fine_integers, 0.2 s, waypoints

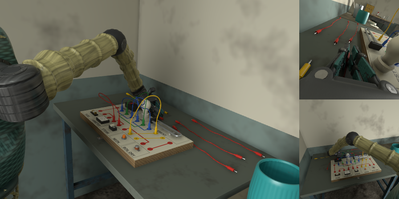R 844 -290 36, -43 -85 -31, -89 45 0, 10. Base. Camera -364 -817 566, 85 42 -33, 46 -89 5
84387,-28970,3594,10275,-16704,7385,1010,0,0,0

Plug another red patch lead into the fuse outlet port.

86187,-25203,6359,10307,-16750,7365,7,-1,0,1
